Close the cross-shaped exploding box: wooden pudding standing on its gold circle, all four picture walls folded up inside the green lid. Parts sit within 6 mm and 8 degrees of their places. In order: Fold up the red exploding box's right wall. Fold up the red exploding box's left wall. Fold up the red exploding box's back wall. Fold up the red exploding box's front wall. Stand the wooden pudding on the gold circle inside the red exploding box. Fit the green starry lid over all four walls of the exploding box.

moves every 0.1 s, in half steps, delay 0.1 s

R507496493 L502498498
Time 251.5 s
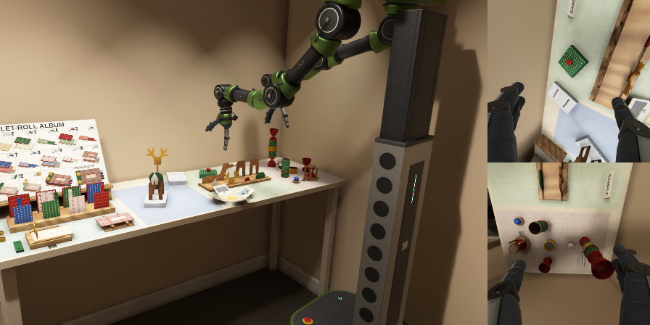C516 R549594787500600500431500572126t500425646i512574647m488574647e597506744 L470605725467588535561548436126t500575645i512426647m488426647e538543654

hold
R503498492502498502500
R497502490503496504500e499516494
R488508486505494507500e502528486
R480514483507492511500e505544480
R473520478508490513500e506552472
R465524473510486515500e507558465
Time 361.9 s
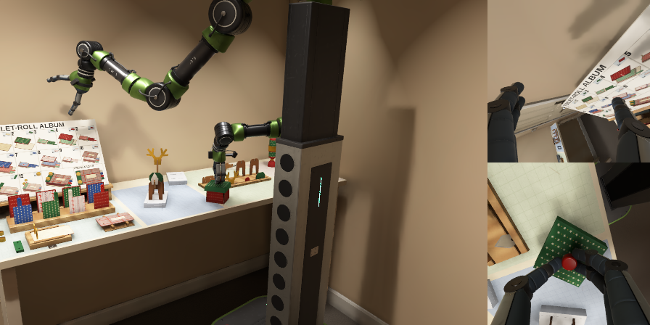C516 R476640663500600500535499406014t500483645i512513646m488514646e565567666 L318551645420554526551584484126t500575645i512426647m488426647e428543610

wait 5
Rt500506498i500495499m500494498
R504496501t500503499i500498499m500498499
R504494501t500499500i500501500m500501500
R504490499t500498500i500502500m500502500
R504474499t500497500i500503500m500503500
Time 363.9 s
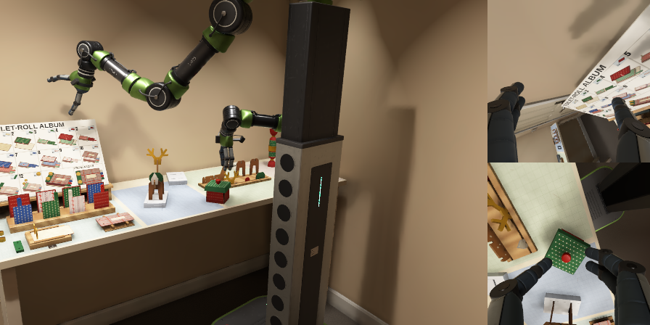C516 R484622663500600500535500406049t500466645i512532646m488533647e574567668 L318551646420554526551584484126t500575645i512426647m488426647e428543610

hold
hold
hold
hold
hold
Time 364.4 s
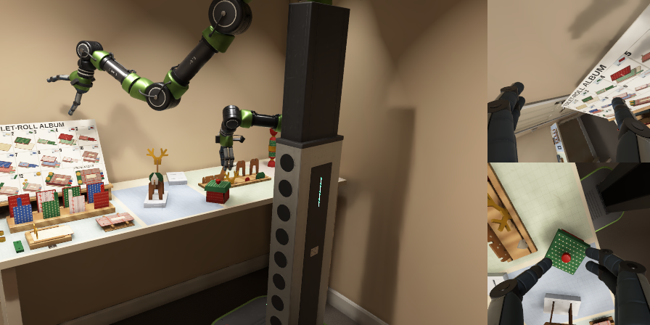C516 R484622663500600500535499406049t500466645i512533646m488533647e574567668 L318551645420554526551584484126t500575645i512426647m488426647e428543610

hold
hold
hold
hold
hold
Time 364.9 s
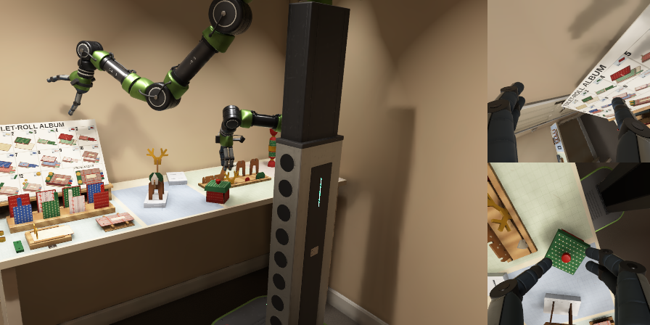C516 R484622663500600500535499406049t500466645i512533646m488533647e574567668 L318551646420554526551584484126t500575645i512426647m488426647e428543610

done
